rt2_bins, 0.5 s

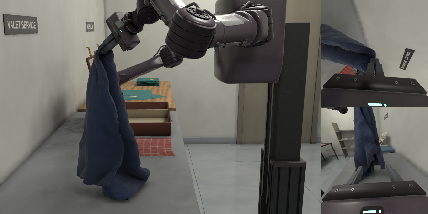R 549 -192 230, 4 99 -17, 100 -4 1, 70. L 517 68 509, 71 -43 -56, 51 -25 83, 3. Base. Camera 346 1251 571, -1 -98 -21, -100 1 0

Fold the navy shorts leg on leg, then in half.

0 115 133 130 130 128 130 92 124 125 139 124 125 75 254 128 128 128
